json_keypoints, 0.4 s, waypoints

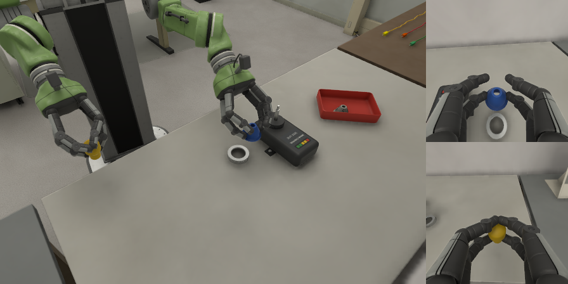R 555 -129 942, 79 16 -59, 19 -98 0, 0, tips 20 -2 144, 18 7 146, -18 14 146, -18 -14 146. L 656 203 924, 83 -1 -55, 0 -100 0, 26, tips 19 21 147, 18 -21 147, -18 -24 147, -18 23 147. Base. Camera 1012 -98 1354, -61 33 -72, 49 87 -1
{"right": {"points": [460.5, -147.4, 1013.1, 553.4, -118.9, 942.0, 557.2, -138.5, 941.9], "thumb": [19.9, -2.4, 143.9], "index": [18.4, 7.4, 146.0], "middle": [-18.4, 14.5, 145.6], "ring": [-18.4, -14.5, 145.9]}, "left": {"points": [556.3, 203.5, 990.8, 656.2, 179.8, 924.5, 656.4, 225.9, 924.4], "thumb": [18.5, 21.1, 146.8], "index": [18.4, -21.1, 146.7], "middle": [-18.4, -23.7, 147.5], "ring": [-18.4, 23.1, 147.5]}, "base": [0.0, 0.0, 0.000]}

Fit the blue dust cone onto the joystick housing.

{"right": {"thumb": [18.7, 16.1, 132.6], "index": [18.4, -26.7, 123.8], "middle": [-18.4, -18.9, 127.2], "ring": [-18.4, 20.7, 125.7]}, "left": {"points": [519.5, 274.5, 1003.9, 621.6, 265.1, 937.6, 615.3, 310.8, 937.3], "thumb": [18.5, 20.7, 147.0], "index": [18.4, -21.4, 146.8], "middle": [-18.4, -13.2, 144.1], "ring": [-18.4, 13.5, 144.1]}, "base": [0.0, -0.1, 0.000]}
